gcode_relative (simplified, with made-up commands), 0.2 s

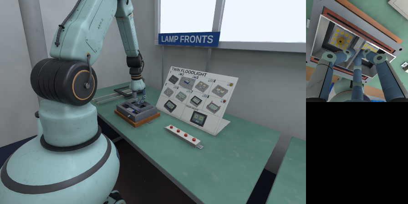R 352 249 80, 4 -1 -100, 9 -100 1, 2, tips 0 -13 147, 6 5 147, -6 5 146. Base. Camera -64 -452 450, 55 73 -41, 80 -60 -1

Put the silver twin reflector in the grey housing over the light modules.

G91 G1 X0.6 Y0.0 Z-6.1 A0.0 B0.0 C-0.5 S0.0
